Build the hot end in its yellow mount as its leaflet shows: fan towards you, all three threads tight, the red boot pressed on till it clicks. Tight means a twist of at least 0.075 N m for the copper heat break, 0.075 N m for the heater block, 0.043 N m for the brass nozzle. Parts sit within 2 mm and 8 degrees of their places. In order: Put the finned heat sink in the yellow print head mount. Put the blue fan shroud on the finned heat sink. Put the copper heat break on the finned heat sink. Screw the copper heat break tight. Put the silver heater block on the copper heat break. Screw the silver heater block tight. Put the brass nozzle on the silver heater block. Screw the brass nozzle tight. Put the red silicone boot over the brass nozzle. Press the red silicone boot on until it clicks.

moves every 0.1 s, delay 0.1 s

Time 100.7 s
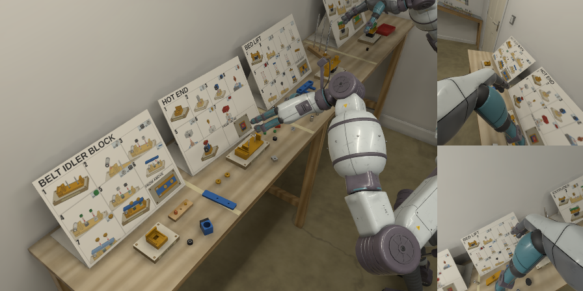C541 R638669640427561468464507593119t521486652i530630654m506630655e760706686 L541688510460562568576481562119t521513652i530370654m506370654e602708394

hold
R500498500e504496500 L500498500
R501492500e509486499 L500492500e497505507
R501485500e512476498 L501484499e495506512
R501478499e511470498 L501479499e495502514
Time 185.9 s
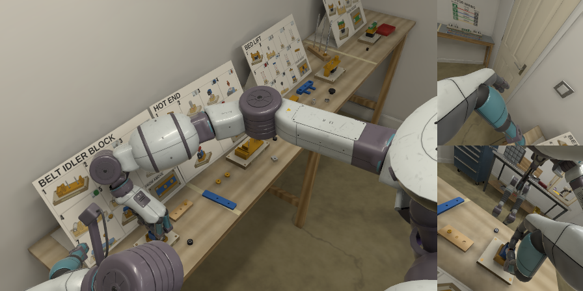C541 R451737430500600500585500448000t525542633i528569636m509554586e527660472 L427649339458562566574481564119t521513652i530370654m506370654e487698248

R501503499
hold
R500503500
hold
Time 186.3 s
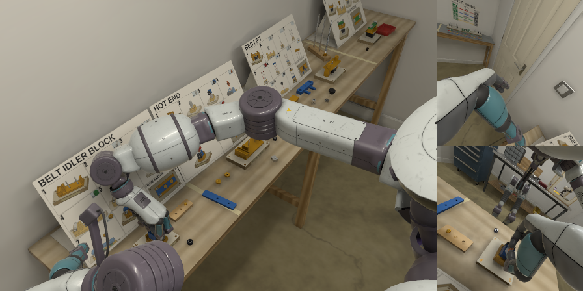C541 R451738429500600500585500448000t525542632i528569636m509554586e527661472 L427649339458562566574481564119t521513652i530370654m506370654e487698248

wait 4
R501500501
R501498502
hold
hold
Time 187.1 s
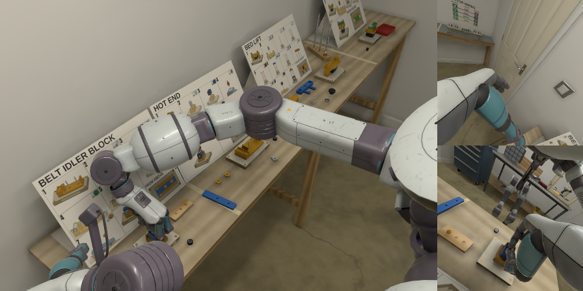C541 R451737430500600500585500448000t525542632i528569636m509554586e528660472 L427649338458562566574481564119t521513652i530370654m506370654e487698248

hold
hold
hold
R499501499t500504499i500496497
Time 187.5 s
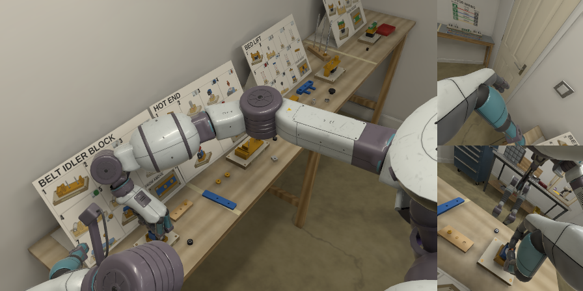C541 R451737430500600500585500448000t525542632i528569636m509554586e528660472 L427649339458562566574481564119t521513652i530370654m506370654e487698248

R498502499500502500500t501507498i501493496m500500498
R498502499500511500500t501508498i501492496m500500496
R499502500500522500500e512502515
R499502502500538500500m500500496
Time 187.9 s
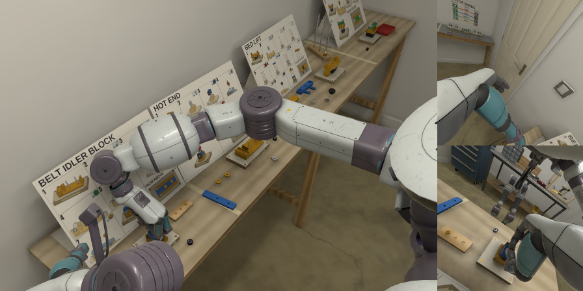C541 R451737430500600501580500440000t524543633i527569635m509555583e529661474 L427649338458562567574481564119t521513652i530370654m506370654e487698248

R499502502499550501500i502492495m500501497e533501540
R500502503499556501500
R500502503499557501500e545495546
R500502502498555501500
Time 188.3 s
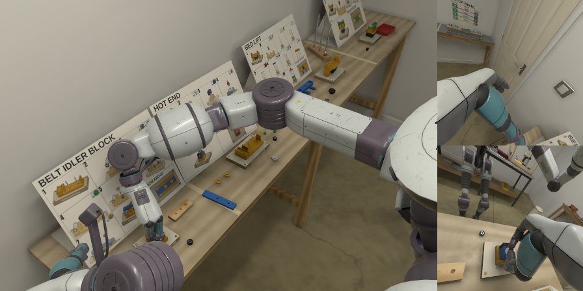C541 R450737430501600502525502403000t524543633i528569635m509555580e543660490 L427649339458562567574481564119t521513652i530370654m506370654e487698248

R500502502498553502500e544485537
R501502502498547502500
R501502502498541502500e527474520
R501502502499537501500
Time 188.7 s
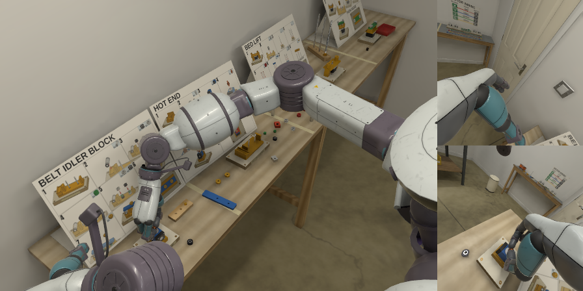C541 R450737431501600501457501410000t524543633i528569635m509555580e556652501 L427649339458562567574481564119t521513652i530370654m506370654e487698248

R501502502500533501500
R501502501500527501500e504464499
R501502501500523501500
R501502501500522501500
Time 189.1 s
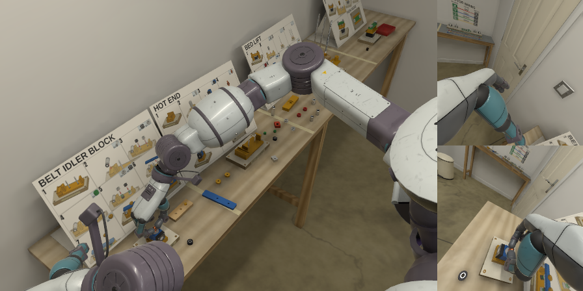C541 R450737431501600500424501436000t524543633i528569635m509555580e558637501 L427649338458562567574481564119t521513652i530370654m506370654e487698248

R502502501500522501500e498472493
R502502500500523501500e500490498
R502503500500524500500e505513507
R501503500500525500500e507529510 Le500500500
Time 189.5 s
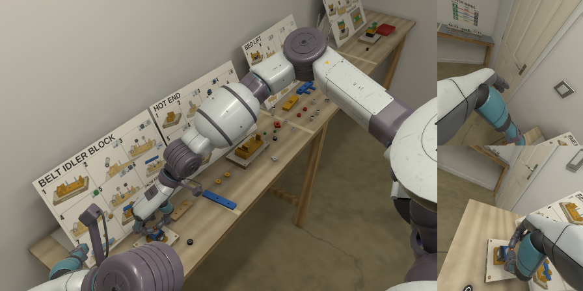C541 R451737431500600500407500462000t524543633i528569635m509555580e559632500 L427649338458562567574481564119t521513652i530370654m506370654e487698248

R501503501501526500500e508540512
R500502501501529501500e504545508
R501503500501537501500e497546502
R501502500501545501500
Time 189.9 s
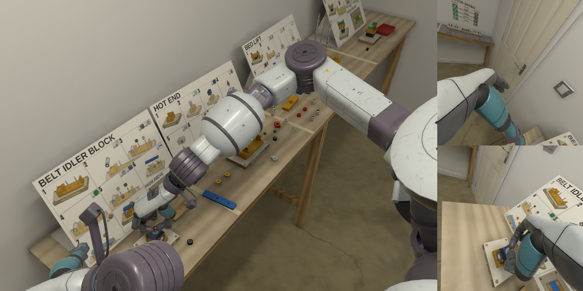C541 R451737431501600499400501493000t524543633i528569635m509555580e561644503 L427649339458562566574481564119t521513652i530370654m506370654e487698248

R501502499501551500500
R501502500502555500500t502506498i501492496m500500499e462512472
R501502499502557499500t501502499i500497498e457510466
R501502498502556499500t500499500i500501500m500500501
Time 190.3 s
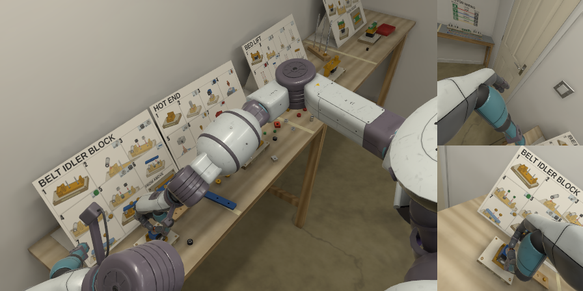C541 R451737432500600498418501557000t524543633i528569635m509556579e552655498 L427649339458562566574481564119t521513652i530370654m506370654e487698249

R501501498502540499500m500500501e469510471
Rt500499500i500501500
R501500501502504499500t500499500i500501500
R501501501t500497500i500503500
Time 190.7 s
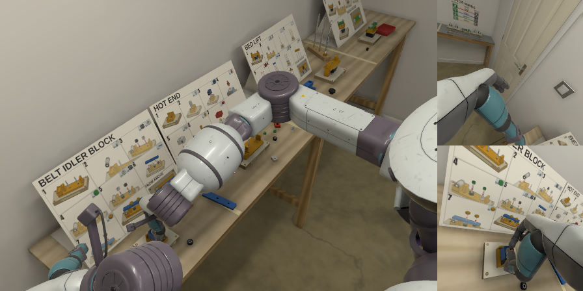C541 R451737431500600499460501592001t524542632i528571635m509555580e541658487 L427649338458562566574481564119t521513652i530370654m506370654e487698248

Rt500494501i499507500m500499502
Ri499507500m500499507
Rt500498500i499504500m500500507
R500500500500492500500t500501500m500500508
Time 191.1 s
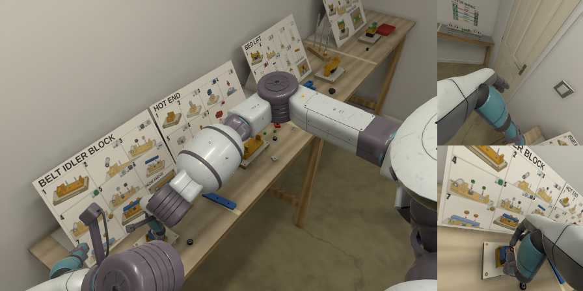C541 R452737431500600500460500592009t524536633i527578635m509554584e540658487 L427649339458562566574481564119t521513652i530370654m506370654e487698248

R500500501500470500500m500500506e520491519
R500499502500451500500m500500505
R500499502499441500500e544487537
R500499501498442501500
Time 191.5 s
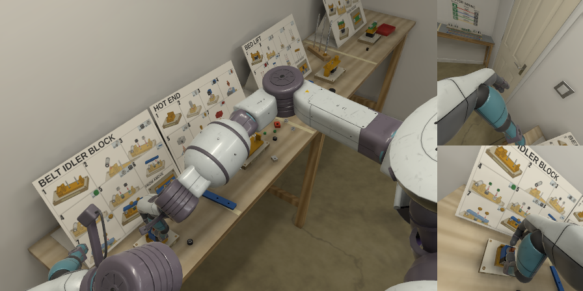C541 R451737431501600501424500565008t524538633i527578635m509554592e551654497 L427649338458562567574481564119t521513652i530370654m506370654e487698248

R499500501498448501500e536491526
R498500501498454501500e527484518
R498499500498460501500
R499498500498466501500e511485506
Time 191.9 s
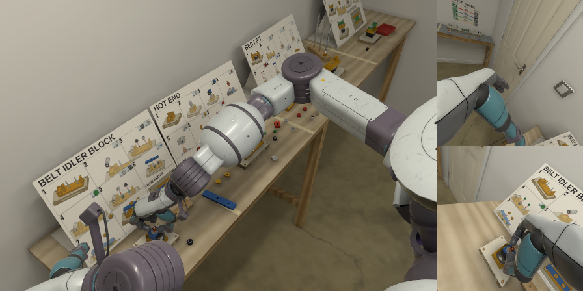C541 R451738431501600502400501500008t524538633i527578635m509555593e561649504 L427649339458562567574481564119t521513652i530370654m506370654e487698248

R500500500498470500500
R499499501498472500500
R499500501498472500500
R498499500499473500500
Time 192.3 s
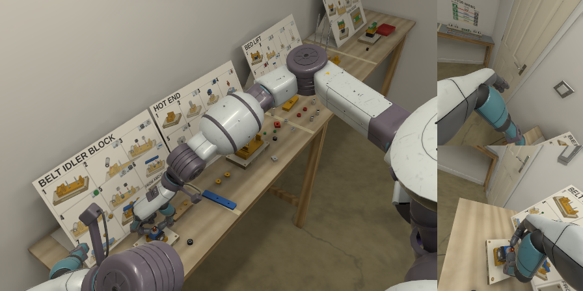C541 R451738431500600501409501459008t524538633i527578635m509555593e562646504 L427649339458562566574481564119t521513652i530370654m506370654e487698248

R498499500499473500500e498522500
R499500499499473500500e500538501
R500501499499472499500e499548499
R499500499499467499500e493555492
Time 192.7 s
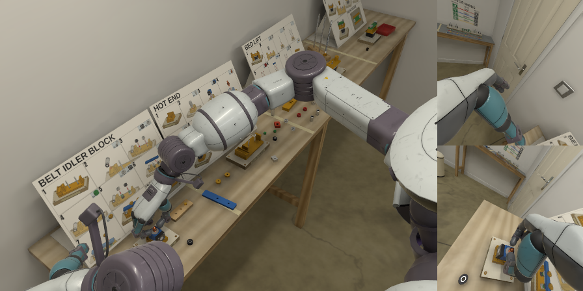C541 R450737431499600501431500428008t524538633i527578635m509555593e562658504 L427649338458562566574481564119t521513652i530370654m506370654e487698248

R499500499499461499500e485555484
R500501499499456499500
R500501498500451499500
R499499497501446499500
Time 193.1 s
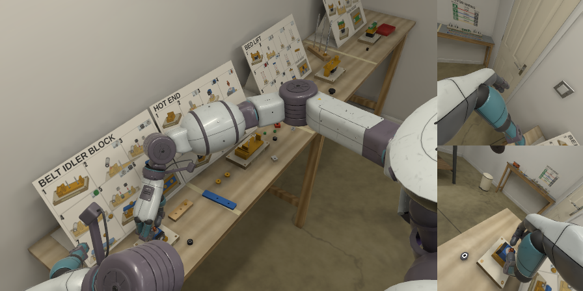C541 R451738431499600499479499402008t524538633i527578635m509555593e553675497 L427649339458562566574481564119t521513652i530370654m506370654e487698249

R500500497501442499500e449499455
R500500497501441499500t501501500i500498500
R500499498502440499500t500504500i500495500e452488451
R501500499502444498500
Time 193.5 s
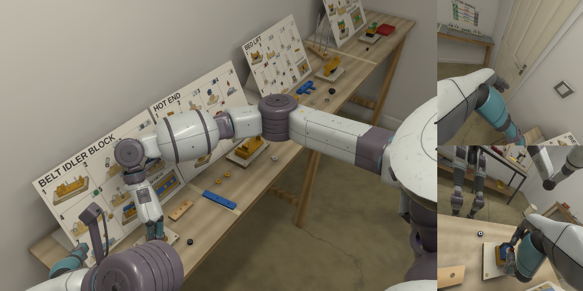C541 R450738430498600498555499417007t524538633i527577635m509555593e535674480 L427649339458562566574481565119t521513652i530370654m506370654e487698248

R501499499503463498500t500504500i501495500
R501500500t500503500i500495500
R500500501503497499500t500503500i500495500
R500500501501501500500t500500499i500499499
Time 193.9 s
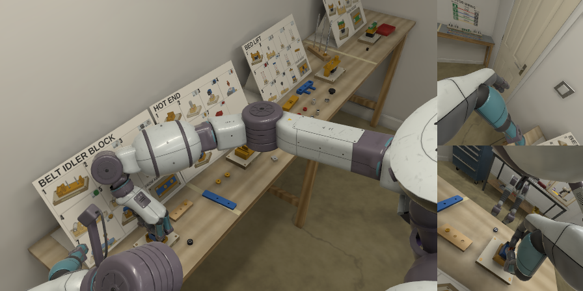C541 R451738430500600499585500447000t524542634i527571636m509555593e529672472 L427649338458562566574481564119t521513652i530370654m506370654e487698248

R500500500501511500500t501503498i501497498m500500498e503499506
R499500501501523500500t501506496i501494496m500499496
R499500501500538500500t501507496e522505527
R499500502499549500500t501508497i501493497m500500496
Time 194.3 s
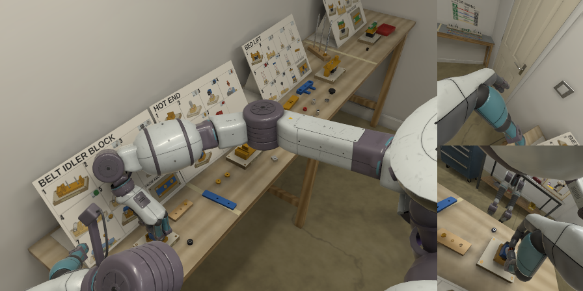C541 R451738430500600501573501432000t524543632i527570635m509554590e533673477 L427649338458562567574481564119t521513652i530370654m506370654e487698248

R500500503499556501500m500500496e543507545
R500500502499557501500m500500496
R500499502499556501500m500500496e549500543
R500500501498553501500m500500496
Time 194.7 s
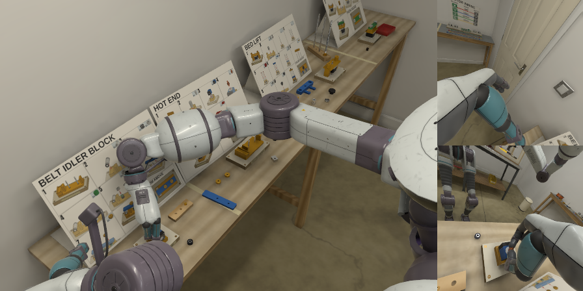C541 R450738430501600502506502400000t523543632i527570635m509554585e550674493 L427649339458562567574481564119t521513652i530370654m506370654e487698248

R501500502498548502500e539486532
R501500501498543502500m500500497
R501499501499539502500e525477520
R501500500499536502500m500501498
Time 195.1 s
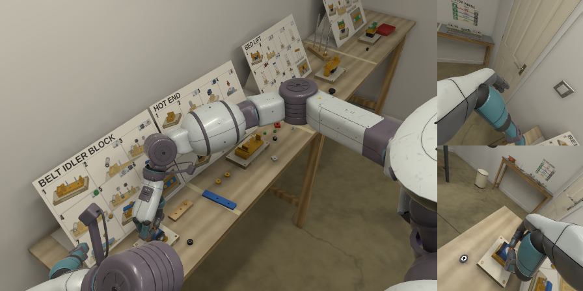C541 R450738431501600501445501417000t523544632i527570635m509554581e562668503 L427649339458562567574481564119t521513652i530370654m506370654e487698248

R501500500499534502500
R502500500499533501500e514500508
R502500500500534501500e512521504
R501501500500536501500e509539499
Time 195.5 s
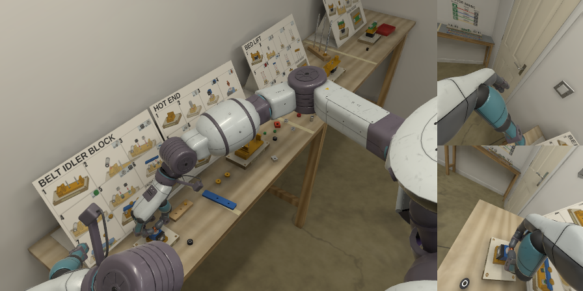C541 R451738431501600500413501451000t523544632i527570635m509555579e567667506 L427649338458562567574481564119t521513652i530370654m506370654e487698248

R500500500501538501500e506550494
R500500500501541501500e498548488
R501500500501546501500
R501500500501549501500
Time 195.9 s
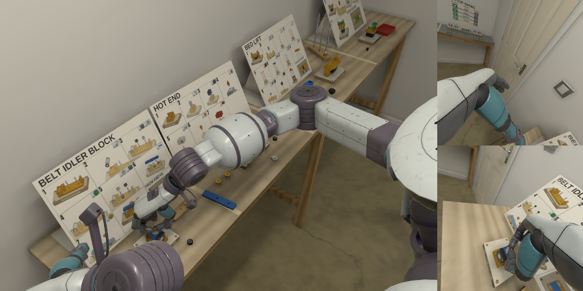C541 R451738432501600499400501503000t523544632i527570635m509555579e567684503 L427649339458562566574481564119t521513652i530370654m506370654e487698248

R501500499502552500500e468515474
R501500499502554500500t502505498i501495497m500501499e459507469
R500499498502556500500t500502499i500498499m500500499e455505464
R500500498502553499500t500499500i500501500m500499500e456502463
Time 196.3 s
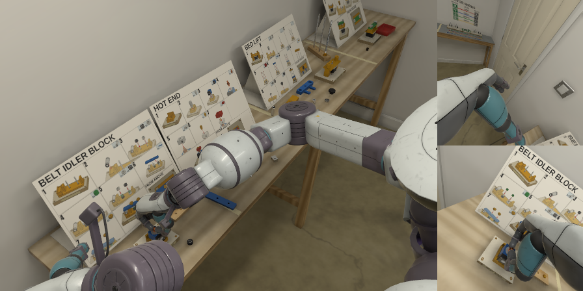C541 R452738432500600498427501568000t523543633i527570635m509556579e554689492 L427649339458562566574481564119t521513652i530370654m506370654e487698249

R501499498503535499500m500499501e468495474
R501498499503515499500i500501500e483489489
Rt501499500i500501500
R500499501t500497500i499503500
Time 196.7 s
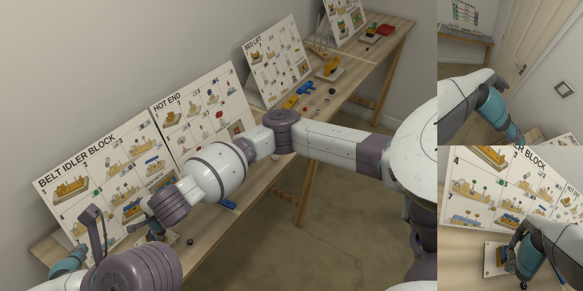C541 R452738431500600500460500592001t523542633i527572635m509555579e546687486 L427649338458562566574481564119t521513652i530370654m506370654e487698248

Rt500494500i499507499m500500504
Rt500496501i499506500m500500507
Rt501499500m500499509
Rt501501500m500500507
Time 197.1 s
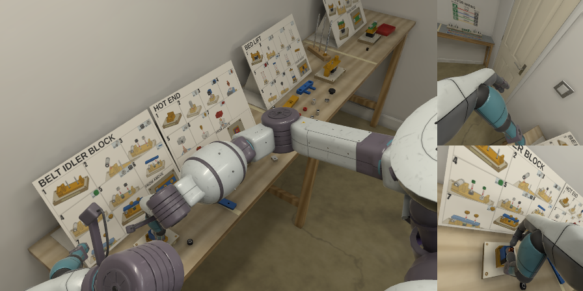C541 R452737431500600500460500592009t523537633i526578635m509554585e545687486 L427649339458562566574481564119t521513652i530370654m506370654e487698248

R500500500500497500500m500500506
R500500501500477500500
R499500501499456500500e532484533
R500499503499443500500
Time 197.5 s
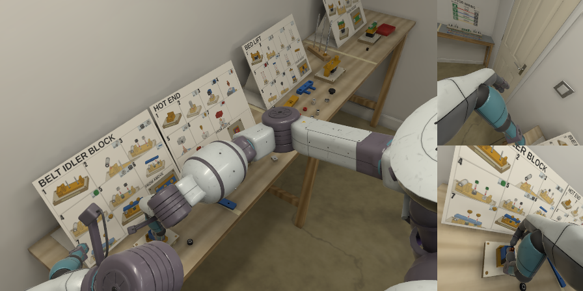C541 R451738431501600501443500582008t524538633i526579635m509554592e551684492 L427650338458562567574481564119t521513652i530370654m506370654e487698248

R500499502499441501500e544482537
R500500501498445501500
R498500500498450501500e530481524
R498500500498454500500
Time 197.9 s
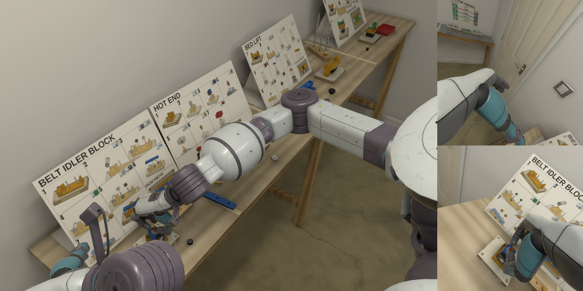C541 R451738431501600501402501518008t524538633i526579635m509554592e565677503 L427649339458562567574481564119t521514652i530370654m506370654e487698248

R498499500498459500500e513483511
R499499500497463500500
R499499500498465500500
R499499500498465501500
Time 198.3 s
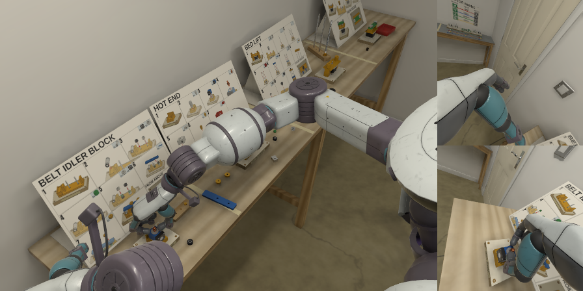C541 R451738431501600501407501463008t524538633i526579635m509554592e567672506 L427649339458562566574481564119t521514652i530370654m506370654e487698248

R498499499498465501500
R499500500498465500500
R499500499499463499500e482503489
R499500499499461499500
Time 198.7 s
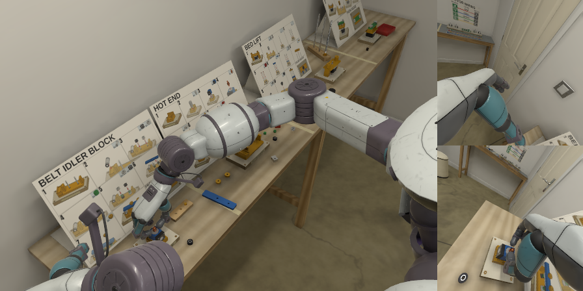C541 R450737431499600500435500424008t524538633i526579635m509554592e564674504 L427649339458562566574481564119t521514652i530370654m506370654e487698248

R499499498499460499500e473505481
R500501498500456499500
R500500498500450499500e458503467
R500501498500444499500
